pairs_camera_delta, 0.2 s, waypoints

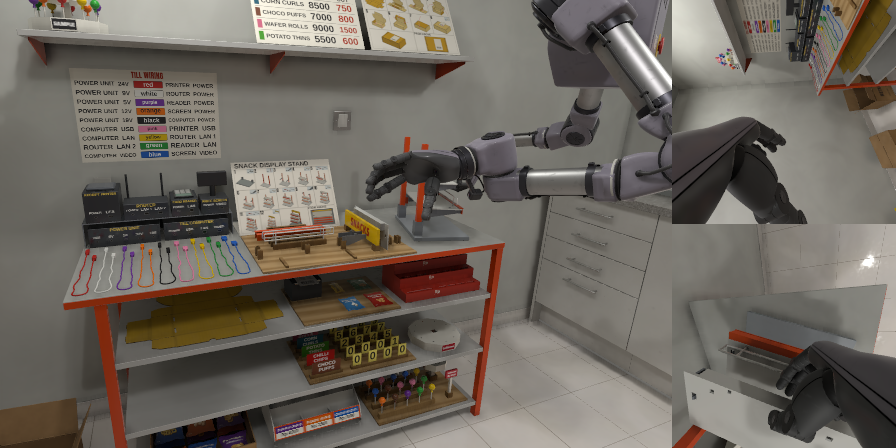R 462 -184 1780, -94 4 35, 15 95 28, 27, tips 15 26 124, 22 68 125, 5 68 126, -11 40 66, -27 38 59. L 117 -39 823, -57 67 -47, 81 38 -45, 96, tips 15 12 123, 26 -105 124, 5 -106 125, -16 -106 122, -40 -102 103. Base. Camera 555, 2 -96 -29

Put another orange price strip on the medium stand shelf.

R: position x=+14 y=-6 z=-10 rotation rx=+1.9 ry=-1.9 rz=-3.9 grip=-1 thumb thumb_x=+0 thumb_y=+0 thumb_z=+0 index index_x=+0 index_y=-1 index_z=+0 middle middle_x=+0 middle_y=+0 middle_z=+0 ring ring_x=+0 ring_y=+0 ring_z=+0 little little_x=+0 little_y=+0 little_z=+0 | L: position x=+0 y=+0 z=+0 rotation rx=+0.0 ry=+0.0 rz=+0.1 | base forward=+0 left=+0 turn_left=+0.0
